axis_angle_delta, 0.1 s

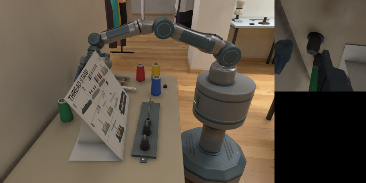R 805 267 66, 13 64 -76, -98 19 0, 47. Base. Camera 392 1134 558, 13 -85 -51, -99 -14 -2

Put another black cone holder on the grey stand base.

position: 0.3 1.8 -2.2; rotation: -0.41 -0.29 0.87 0.2; gripper: 4.3
base: 0.0 0.0 0.0
